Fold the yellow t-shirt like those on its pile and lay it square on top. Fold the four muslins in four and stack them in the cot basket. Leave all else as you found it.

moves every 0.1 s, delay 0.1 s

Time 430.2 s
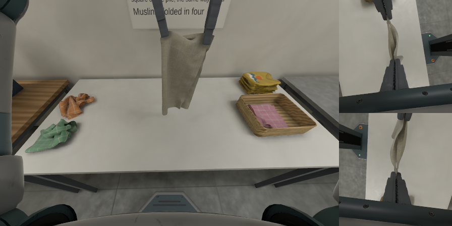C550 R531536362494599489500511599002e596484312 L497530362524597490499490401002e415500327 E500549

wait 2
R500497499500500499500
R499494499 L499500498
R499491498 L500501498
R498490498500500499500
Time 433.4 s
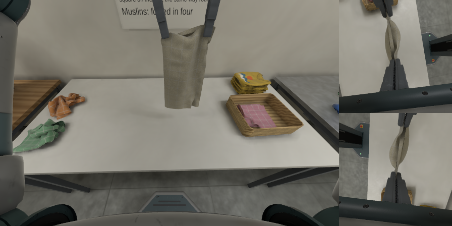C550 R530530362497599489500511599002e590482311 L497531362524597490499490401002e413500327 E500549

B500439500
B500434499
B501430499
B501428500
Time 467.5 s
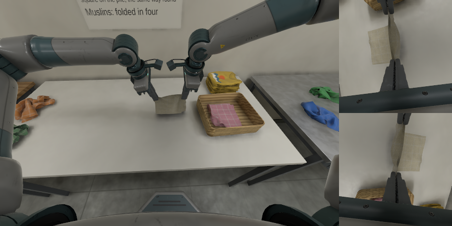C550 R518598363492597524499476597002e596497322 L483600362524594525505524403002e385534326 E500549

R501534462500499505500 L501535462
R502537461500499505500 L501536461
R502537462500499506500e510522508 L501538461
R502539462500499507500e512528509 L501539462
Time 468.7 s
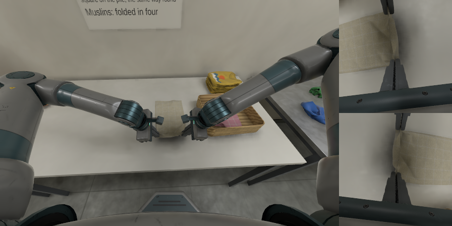C550 R518634331470592523502476597002e611529328 L484636330524594525505524403002e385559328 E500549

R502510493e516525495 L499512494
R502505496e509511497 L498508495499500501510
R502502498500500501500e504506497 L498504494497500501507
Re502502498 L498502493494501501510
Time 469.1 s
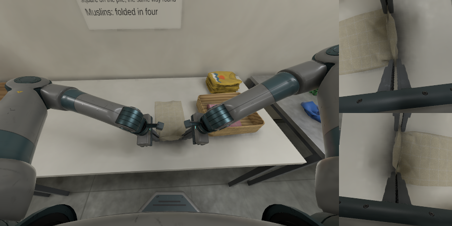C550 R519638329466591523502477597002e616539327 L484640328524594524505524403012e386563328 E500549

L500501492491501500500
L501500492489501500511
L500500492489501500500
L501499494490501500503
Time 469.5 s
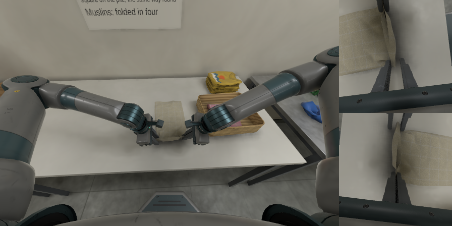C550 R519638329466591523502477597002e617539327 L484640326524596515504515401025e385562328 E500549

L500498496492501500500
L500496497494501500500
L499494497
L499488496498502501500e501485502
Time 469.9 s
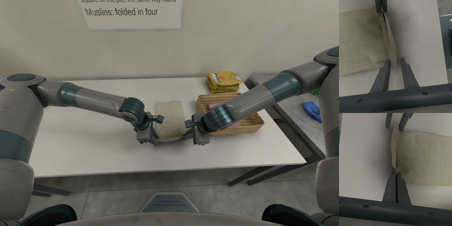C550 R519638329466591523502477597002e617539327 L484640324524597504503504400028e384560328 E500549

L498480496498503502500e504479503
L497474497499507503503e504476503
L495473499500512503500e500478501
L493477501502517503500e498479499
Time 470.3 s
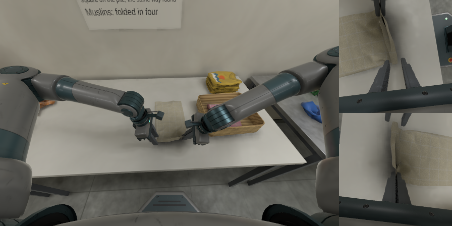C550 R519638329466591523502477597002e617539327 L483635323522597502499502400031e385554328 E500549

L493482504502517502500
L494487505503515501500
L495488505502514501500
L495491504502511500500
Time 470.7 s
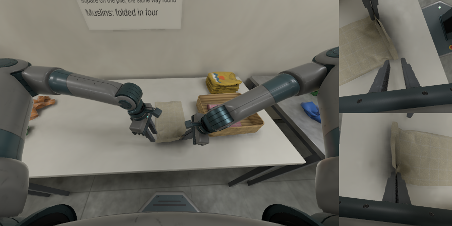C550 R519638329466591523502477597002e617539327 L481628325520598500480504402031e384548328 E500549

L497494502501507500500
L499498500501503500500
L500499499
hold
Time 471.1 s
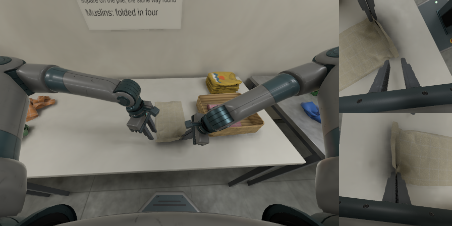C550 R519638329466591523502477597002e617539327 L480626326520598500470506405031e383547327 E500549

hold
hold
L498497501501504500503
L496494504502509501500
L495492507503513501500
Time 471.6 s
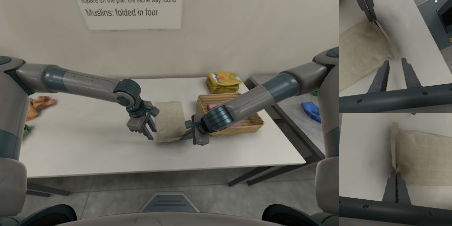C550 R519638329466591523502477597002e617539327 L479626326520598500468507406034e383547327 E500549

L495491507503514501500
L495492507503514500500
L495493506502513501500
L495495505502513501500
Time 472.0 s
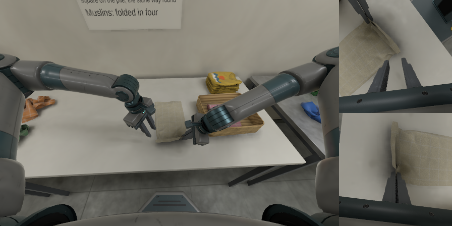C550 R519638329466591523502477597002e617539327 L478623329519598500453509412034e381544326 E500549

L496495505503514501503
L497496504503514501500
L498497502503514501500
L499498501503514501500
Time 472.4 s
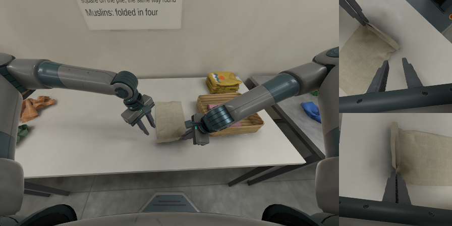C550 R519638329466591523502477597002e617539327 L476622331518598500439511422037e381543325 E500549

L500498501503514500500
L500498501502513500500
L500499500502513501500
L500499499502513501500e505497502
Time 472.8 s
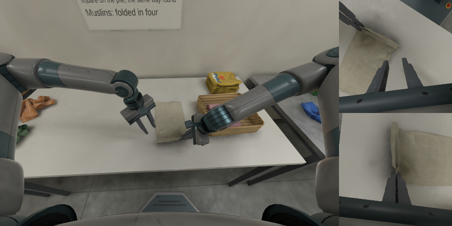C550 R519638329466591523502477597002e617539327 L476622331517599500427513433037e381543325 E500549

L500499499502514502500
L500499499502514501500
L500500499502514501503
L501500498502514501500
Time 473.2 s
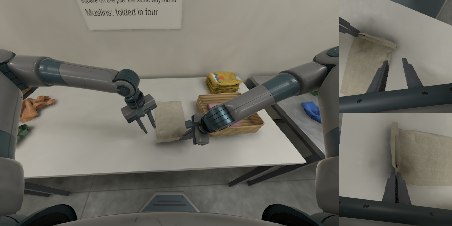C550 R519638329466591523502477597002e617539327 L476621331516599500418513445037e382542326 E500549

L501500498502514501500
L501500499502514502500
L501500499502514502500
L502500499502514501500
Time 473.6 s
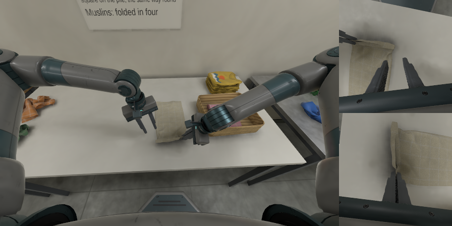C550 R519638329466591523502477597002e617539327 L476622331514599499409513462040e383542327 E500549

L502500499502514501500
L503500499503516501500
L503501499503518502503
L504501499503517502500e509497505
